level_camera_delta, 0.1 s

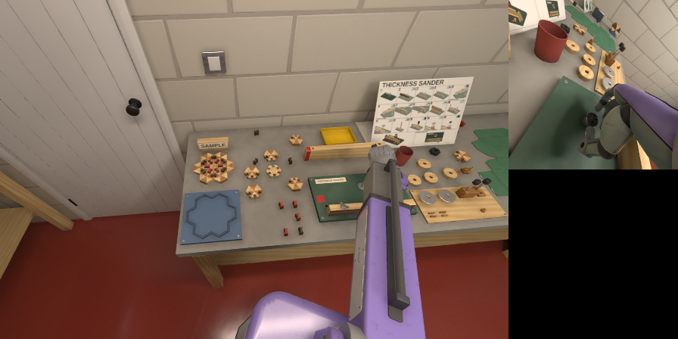R 536 800 515, -1 100 1, 99 1 -12, 16, tips 17 24 104, 17 72 105, 6 36 86, -9 32 78, -19 32 70. Base. Camera 831, 0 80 60, 100 0 0

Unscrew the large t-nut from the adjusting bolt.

R499499501499560499501t500500500i500500500m500500500r500500500l500500500 B500500500
